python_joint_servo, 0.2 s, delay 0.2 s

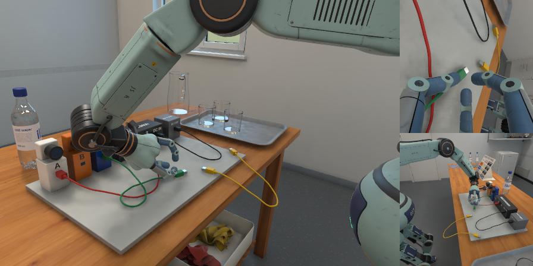R joints -23 71 62 136 -84 29, 508 53 59, -18 -80 -58, -91 -10 41, 20, tips 0 -19 145, 15 8 145, -15 9 144. Torso joints 291. Base. Camera 95 548 389, 52 -78 -34, -82 -56 5
arm.servo_j([-0.403, 1.243, 1.083, 2.377, -1.464, 0.505])
arm.gripper.move(0.020)
arm.move_thumb(0.000, -0.019, 0.145)
arm.move_index(0.015, 0.008, 0.145)
arm.move_middle(-0.015, 0.009, 0.144)
torso.move(0.291)
base.move(0.000, 0.000, 0.000)

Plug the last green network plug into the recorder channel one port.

arm.servo_j([-0.352, 1.328, 0.960, 2.441, -1.521, 0.521])
arm.gripper.move(0.026)
arm.move_thumb(0.000, -0.021, 0.146)
arm.move_index(0.019, 0.010, 0.147)
arm.move_middle(-0.019, 0.011, 0.146)
